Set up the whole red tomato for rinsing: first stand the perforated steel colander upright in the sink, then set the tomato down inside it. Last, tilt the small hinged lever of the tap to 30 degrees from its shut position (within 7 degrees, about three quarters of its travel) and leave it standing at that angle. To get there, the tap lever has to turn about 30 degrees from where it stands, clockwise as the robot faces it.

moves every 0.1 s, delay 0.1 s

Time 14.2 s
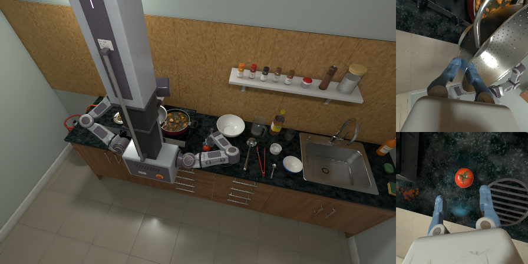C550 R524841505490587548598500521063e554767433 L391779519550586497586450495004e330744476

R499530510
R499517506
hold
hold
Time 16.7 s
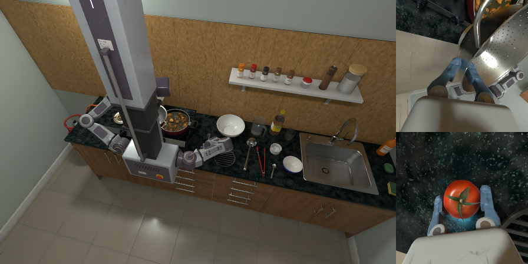C550 R521868518490587549598500520065e547776455 L391779519550586497586450495004e330744476

hold
hold
hold
hold
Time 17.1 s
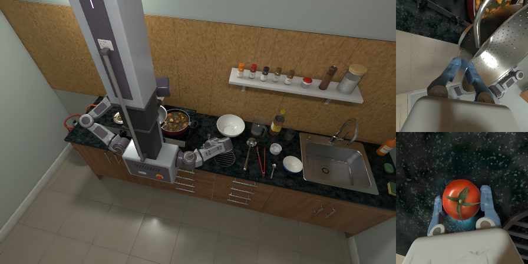C550 R521869518490586549598500519065e547777456 L391779519550586497586450495004e330744476

hold
R499499500
R500496500
R500490498
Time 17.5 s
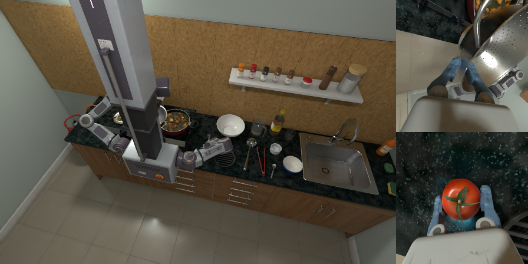C550 R521870518490587549598500520065e547777456 L391779519550586497586450495004e330744476

R501482495
R502471489e511488477
R503463485e513484468
R504454480e515483459
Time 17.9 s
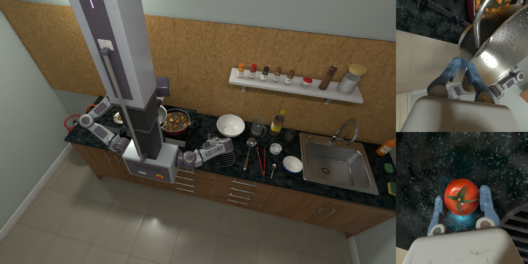C550 R521864516490587549598500520063e550773450 L391779519550586497586450495004e330744476

R505449476e513481456
R504448476500497500500
R502451477500495500500
R498459481500489501500
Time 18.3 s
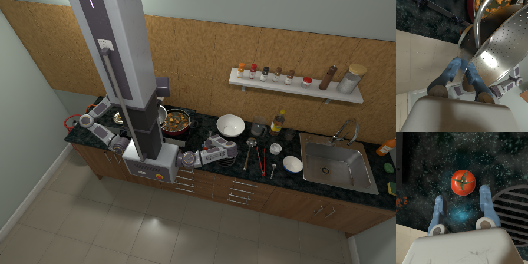C550 R523850509490586549598500520063e553769439 L391779519550586497586450495004e330744476

R494466486500485500500
R490474491499480500500
R488479494499477500500
R487481496499475500500
